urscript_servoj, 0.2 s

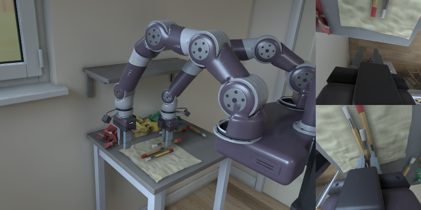R joints -31 58 28 60 0 35 -49, 474 53 834, 0 -1 -100, 98 -18 0, 16. L joints 10 46 25 77 0 31 -102, 500 267 884, -1 0 -100, -100 5 1, 31. Torso joints 773. Base. Camera -284 803 1407, 70 -63 -35, -66 -75 5
servoj([-0.5325, 1.0036, 0.4871, 1.0390, -0.0074, 0.6174, -0.8475]) # right
rq_move(211) # right
servoj([0.1733, 0.8087, 0.4448, 1.3462, -0.0070, 0.5469, -1.7846]) # left
rq_move(171) # left
set_torso([0.773])
set_base([0.000, 0.000, 0.0000])

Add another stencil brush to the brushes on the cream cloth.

servoj([-0.5676, 1.0693, 0.4460, 0.9720, 0.0058, 0.6569, -0.9246]) # right
rq_move(227) # right
